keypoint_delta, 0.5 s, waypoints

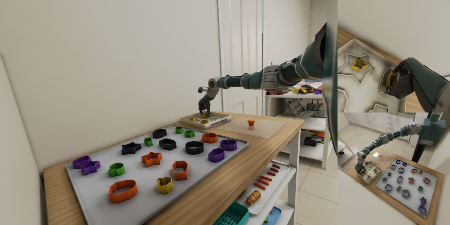R 204 258 1018, -1 100 -1, -45 0 89, 26, tips 15 18 125, 16 73 126, 6 45 63, -10 43 56, -22 41 51. Base. Camera 1147, -3 21 98, 99 12 0

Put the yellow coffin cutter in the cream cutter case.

R500500500506500488494500512t500491500i500511500m500499505r500499504l500500503 B500500500
